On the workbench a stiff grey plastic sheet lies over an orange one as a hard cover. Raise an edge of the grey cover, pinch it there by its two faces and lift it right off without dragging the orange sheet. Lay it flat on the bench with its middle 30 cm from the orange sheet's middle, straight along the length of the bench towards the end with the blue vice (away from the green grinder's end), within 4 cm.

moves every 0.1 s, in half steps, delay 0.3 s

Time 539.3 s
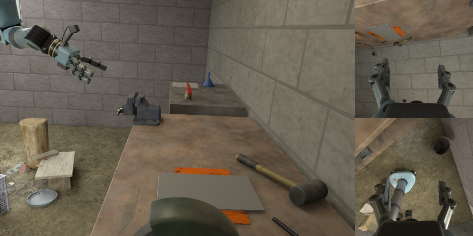C517 R403552335500600500451500413104e337522371 L436541492589545492515488598104e329513554

hold
L507500495495494502500
L519500486484484505500
L538500469466466508500
L557500452449450513500
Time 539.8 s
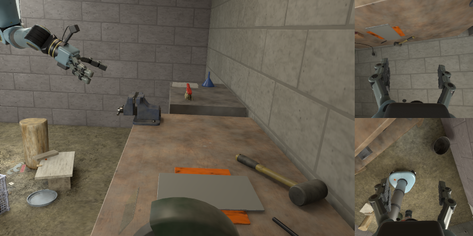C517 R403552335500600500451500413104e337522371 L436541492589545492515488598104e329513554

L569500438438440516500
L574500434435438518500
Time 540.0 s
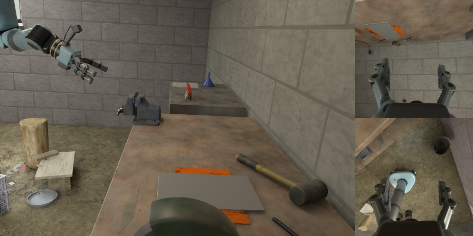C517 R403552335500600500451500413104e337522371 L438541491589546495508496600104e329517550

L573502435433436517500
L572502437433436517500
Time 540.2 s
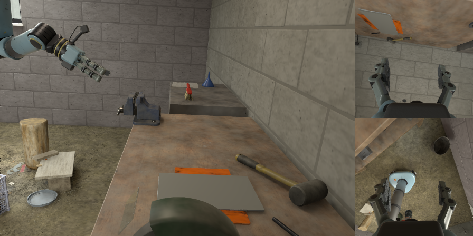C517 R403552335500600500451500413104e337522371 L445541485586550503488516598104e331526535

R499498502 L569500438434436516500
L570500436436438517500
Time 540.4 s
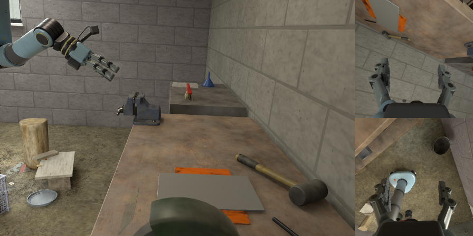C517 R403552334500600500451500413104e337522371 L452541479582557509466536587104e339534517

L569500438436438517500
L568500440437440518500
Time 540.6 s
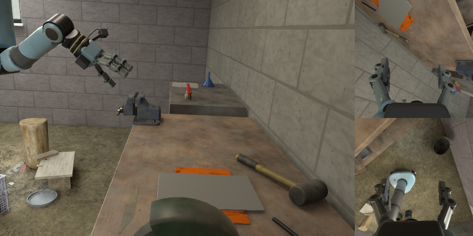C517 R403552335500600500451500413104e337522371 L460542472576564512445552566104e350537504

L565500442438440516500
L565500442439442514500
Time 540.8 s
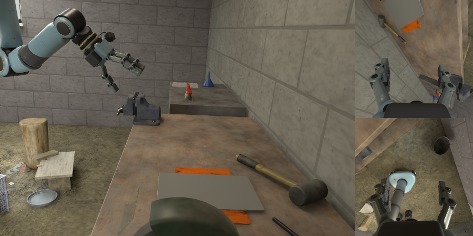C517 R403552335500600500451500413104e337522371 L467542466569572513430560539104e362536495

L565500442439442514500
L566500441439442514500
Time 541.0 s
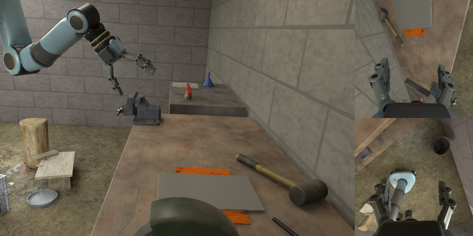C517 R403552335500600500451500413104e337522371 L474542459561578510421561510104e374534490

L567500439438442516500
L569498438437440515500
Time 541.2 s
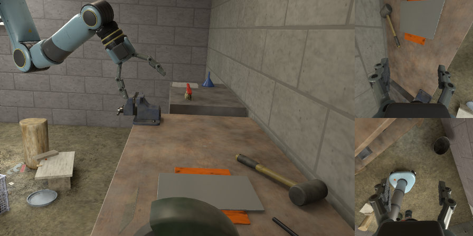C517 R403552335500600500451500413104e337522371 L481542453556583505419556480104e383530486

L569498438439442514500
L572498437445448513500
